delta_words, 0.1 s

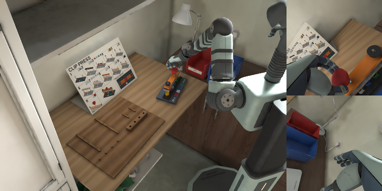R 761 774 1285, 0 100 0, -30 0 95, 81, tips 13 -10 103, 18 89 104, 3 90 105, -11 90 102. L 181 925 1209, 0 100 -1, 90 0 -44, 37, tips 13 -14 104, 20 -64 105, 6 -64 105, -9 -36 47. Base. Camera 1091, 0 69 73, 100 0 0

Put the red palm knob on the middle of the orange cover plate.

R right 0 L down 3 near 1 tipaway 0 close 15t501476494i499513497m500512497r500500501 B500500500
